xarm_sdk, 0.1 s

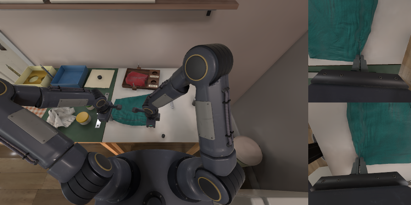R 346 14 13, 1 0 -100, 100 -7 1, 2. L 379 267 13, 1 0 -100, -99 12 -1, 2. Base. Head 0 57. Camera 42 1 717, 54 0 -84, 0 -100 0
right.set_servo_cartesian([346.0, 13.8, 13.1, 179.4, -0.2, 85.7])
right.set_gripper_position(15)
left.set_servo_cartesian([378.7, 267.4, 13.1, -179.6, -0.2, -96.8])
left.set_gripper_position(15)
base.move(0.0, 0.0, 0.0)
head.move(-0.1, 57.0)

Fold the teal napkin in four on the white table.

right.set_servo_cartesian([345.1, 13.5, 10.4, 179.8, -0.2, 85.7])
right.set_gripper_position(0)
left.set_servo_cartesian([376.9, 267.8, 9.3, -180.2, -0.4, -96.7])
left.set_gripper_position(1)
base.move(-0.2, 0.1, 0.0)
head.move(0.0, 56.9)
